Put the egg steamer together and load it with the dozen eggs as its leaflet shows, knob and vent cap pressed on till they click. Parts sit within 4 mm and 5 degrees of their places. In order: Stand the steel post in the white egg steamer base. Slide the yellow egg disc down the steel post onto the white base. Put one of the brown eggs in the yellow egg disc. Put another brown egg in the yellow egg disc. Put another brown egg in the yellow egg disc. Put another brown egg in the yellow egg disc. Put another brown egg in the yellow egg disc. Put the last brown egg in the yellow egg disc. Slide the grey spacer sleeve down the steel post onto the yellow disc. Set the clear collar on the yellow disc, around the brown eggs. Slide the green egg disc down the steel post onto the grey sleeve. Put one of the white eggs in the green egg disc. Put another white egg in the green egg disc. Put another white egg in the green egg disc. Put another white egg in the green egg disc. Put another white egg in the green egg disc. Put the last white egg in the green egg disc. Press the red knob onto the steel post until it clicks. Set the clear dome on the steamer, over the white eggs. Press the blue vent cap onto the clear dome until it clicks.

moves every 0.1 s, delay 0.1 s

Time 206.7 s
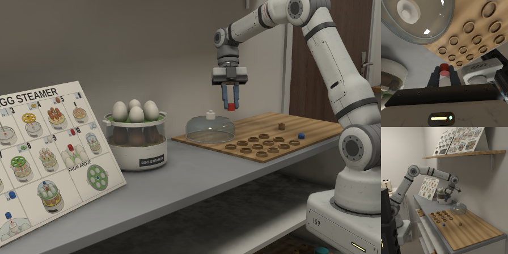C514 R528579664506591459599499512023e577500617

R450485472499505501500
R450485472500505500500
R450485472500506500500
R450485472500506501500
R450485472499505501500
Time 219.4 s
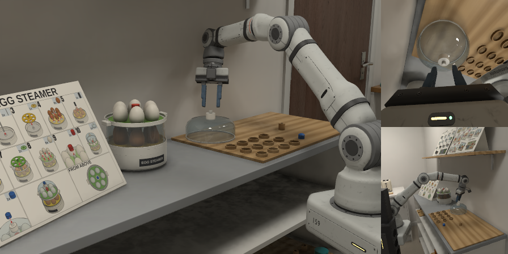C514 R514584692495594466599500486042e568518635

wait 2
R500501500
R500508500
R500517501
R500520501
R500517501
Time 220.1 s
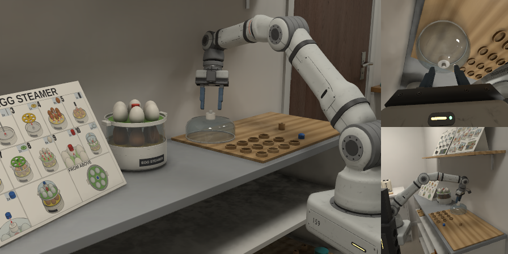C514 R514587692495594466599500486048e568519635

R500510500
hold
hold
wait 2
R500500500500500500460
R500500500500500500460
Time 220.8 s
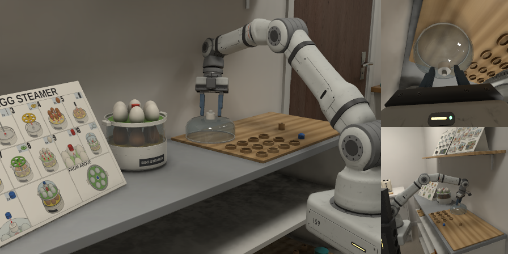C514 R514592692495594466599500486048e567520636

R500500500500500500460
R500500500500500500460
R500500500500500500463
hold
R499498500
R498487499
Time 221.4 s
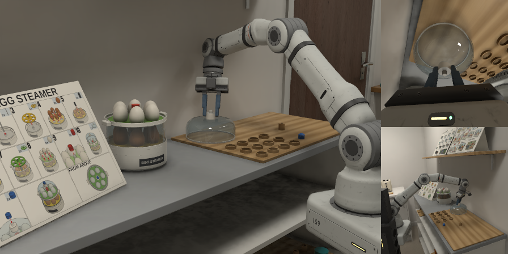C514 R514592692495594466599500486031e567520636

R496474495
R488464485
R480461475
R473461469
R472462467
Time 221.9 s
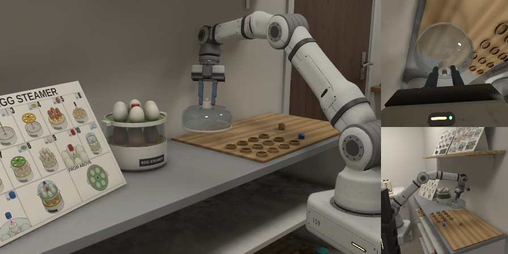C514 R510579686495594466599500486031e566516631

R472464466
R471464465
R472465465
R472465466
R471466465
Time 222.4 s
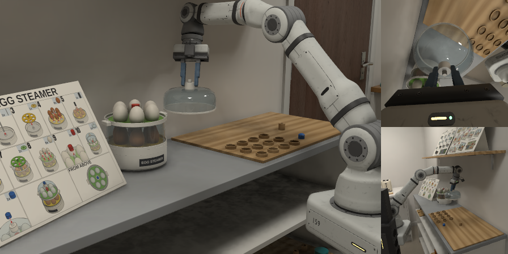C514 R495560668496594466599500486031e562511621

R470468464
R468475461
R467483460
R465492458
R463497458
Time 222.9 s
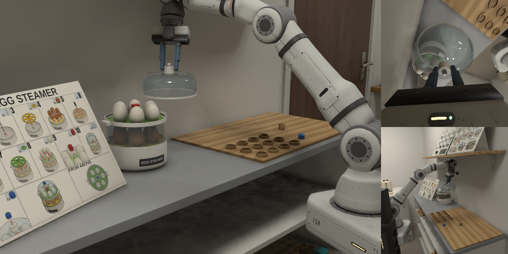C514 R480546649496594466599500486031e554512614

R462500458
R463501460
R468501467
R476500475
R487500487
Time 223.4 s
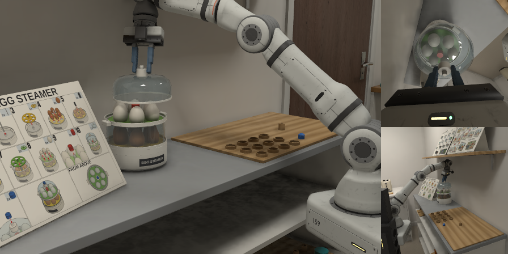C514 R461546628496594466599500486031e542518606

hold
hold
hold
R500509500
R501519500
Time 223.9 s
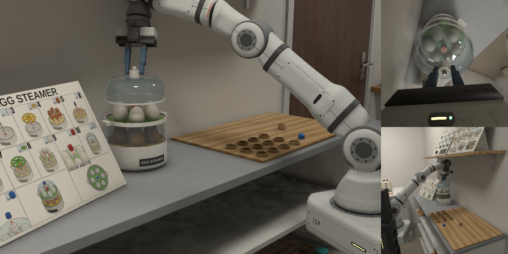C514 R458546625495594466599500486031e540520605

R502525500
R501522500
R501514500
hold
hold
